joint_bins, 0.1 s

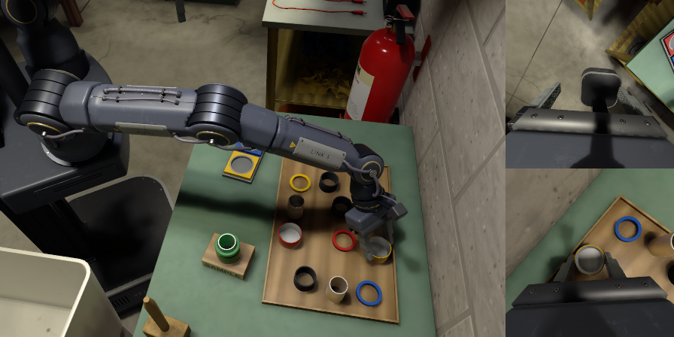R joints 35 70 2 35 -52 50 -109, 594 -647 39, 8 -49 -87, -98 -17 0, 54. L joints -18 21 -5 108 -21 58 26, 416 158 243, 0 0 -100, 0 -100 0, 110. Torso joints 522. Base. Camera 168 -881 870, 25 54 -80, 90 -43 -1

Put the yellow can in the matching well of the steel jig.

127 122 128 134 128 129 129 121 128 128 128 128 128 128 128 255 128 128 128 128
